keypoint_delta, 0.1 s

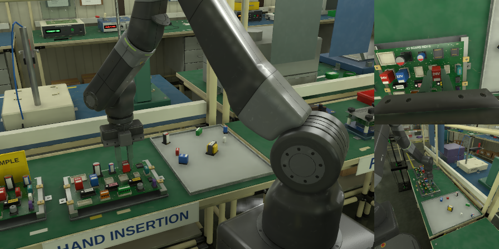R -180 519 870, 1 100 0, 92 -1 38, 19. Camera 588, 0 42 91, 100 1 0

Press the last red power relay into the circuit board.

R493507489517500507483500493
